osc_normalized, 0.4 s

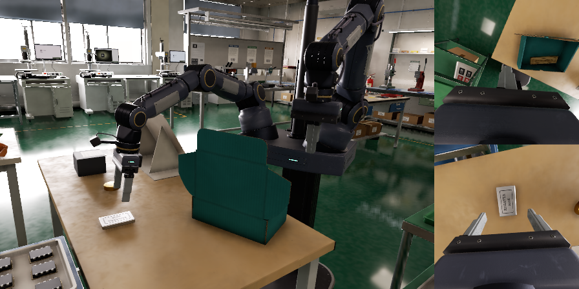R 717 -270 899, 15 -8 -99, -45 -89 0, 92. L 507 207 1076, 0 -1 -100, 1 -100 1, 0. Base. Camera 1269 408 1290, -81 -52 -28, -55 84 4

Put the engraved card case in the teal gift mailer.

[0.075, -0.028, -0.388, -0.007, -0.010, -0.015, -0.67, 0.000, 0.000, 0.000, 0.000, 0.000, 0.000, 1.00, 0.000, 0.000, 0.000]
